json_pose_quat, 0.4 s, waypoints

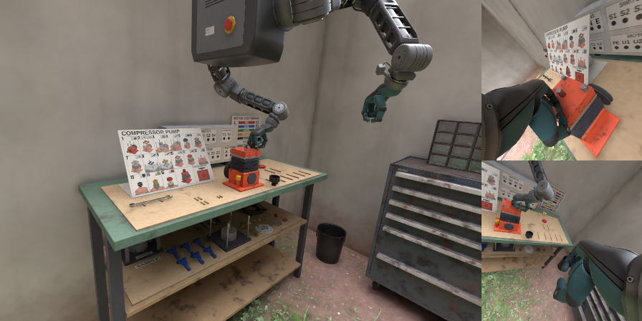R 295 -378 382, 0 1 -100, 65 76 0, 7, tips 17 31 106, 18 62 107, 7 44 74, -10 40 66. L 263 113 200, 0 1 -100, 93 -37 0, 3, tips 20 -34 106, 19 -58 107, 7 -45 62, -10 -43 56. Base. Camera -588 -672 425, 67 70 -24, 73 -68 6
{"right": {"position": [0.295, -0.378, 0.382], "rotation": [0.002, -0.345, -0.939, -0.002], "gripper": 0.007, "thumb": [0.017, 0.031, 0.106], "index": [0.018, 0.062, 0.107], "middle": [0.007, 0.044, 0.074], "ring": [-0.010, 0.040, 0.066]}, "left": {"position": [0.263, 0.113, 0.200], "rotation": [0.004, -0.827, -0.561, -0.003], "gripper": 0.003, "thumb": [0.020, -0.034, 0.106], "index": [0.019, -0.058, 0.107], "middle": [0.007, -0.045, 0.062], "ring": [-0.010, -0.043, 0.056]}, "base": [0.000, 0.000, 0.000]}

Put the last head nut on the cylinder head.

{"right": {"position": [0.295, -0.379, 0.382], "gripper": 0.006, "middle": [0.007, 0.044, 0.073]}, "left": {"rotation": [0.007, -0.991, -0.135, -0.002], "gripper": 0.000, "thumb": [0.019, -0.039, 0.104], "index": [0.020, -0.052, 0.104]}}
